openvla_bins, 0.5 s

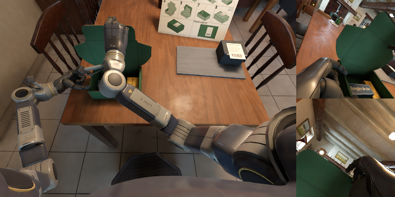R -121 -248 514, 0 -53 85, 0 -85 -53, 49, tips 15 3 125, 15 91 126, 6 43 74, -10 40 66, -22 39 60. L -270 -78 626, 95 14 26, 0 88 -48, 34, tips 22 -14 124, 20 -84 126, 7 -44 69, -9 -40 61, -21 -40 55. Base. Head -9 60. Camera 1338, 0 -50 -87

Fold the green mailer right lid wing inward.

127 132 133 131 128 128 130 128 128 128 128 128 128 128 128 128 128 128 128 128 128 128 128 128 128 128 128 128 103 127 131 128 127 126 128 128 128 130 128 127 130 128 128 129 128 128 128 128 128
